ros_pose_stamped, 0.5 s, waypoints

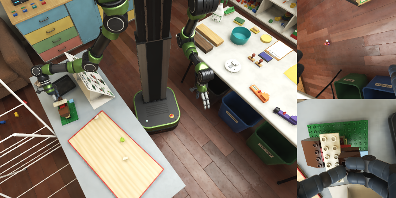R 109 -758 939, 10 3 -99, -97 -22 -10, 0, tips 0 -9 129, 12 7 131, -12 7 131. L 369 235 953, 55 3 -84, -83 -4 -55, 126, tips 0 75 145, 12 -74 147, -12 -73 147. Base. Camera 886 -203 2107, -47 7 -88, 20 98 -3
right_pose: {position: {x: 0.1093, y: -0.7576, z: 0.9394}, orientation: {x: -0.780, y: 0.623, z: -0.032, w: 0.041}}
right_gripper: {position: 0.0000}
right_thumb: {thumb_x: 0.0000, thumb_y: -0.0091, thumb_z: 0.1295}
right_index: {index_x: 0.0115, index_y: 0.0072, index_z: 0.1307}
right_middle: {middle_x: -0.0115, middle_y: 0.0074, middle_z: 0.1308}
left_pose: {position: {x: 0.3690, y: 0.2351, z: 0.9532}, orientation: {x: -0.695, y: 0.659, z: -0.197, w: 0.208}}
left_gripper: {position: 0.1261}
left_thumb: {thumb_x: 0.0000, thumb_y: 0.0752, thumb_z: 0.1454}
left_index: {index_x: 0.0115, index_y: -0.0741, index_z: 0.1465}
left_middle: {middle_x: -0.0115, middle_y: -0.0735, middle_z: 0.1465}
base: {forward: 0.0000, left: 0.0000, turn_left: 0.000}

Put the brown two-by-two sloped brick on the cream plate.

right_pose: {position: {x: 0.1095, y: -0.7557, z: 0.9304}, orientation: {x: -0.775, y: 0.630, z: -0.036, w: 0.046}}
right_thumb: {thumb_x: 0.0000, thumb_y: 0.0039, thumb_z: 0.1202}
right_index: {index_x: 0.0115, index_y: -0.0027, index_z: 0.1245}
right_middle: {middle_x: -0.0115, middle_y: -0.0026, middle_z: 0.1245}
left_pose: {position: {x: 0.3698, y: 0.2357, z: 0.9528}, orientation: {x: -0.693, y: 0.660, z: -0.196, w: 0.211}}
left_middle: {middle_x: -0.0115, middle_y: -0.0741, middle_z: 0.1465}
base: {forward: 0.0000, left: 0.0002, turn_left: 0.000}
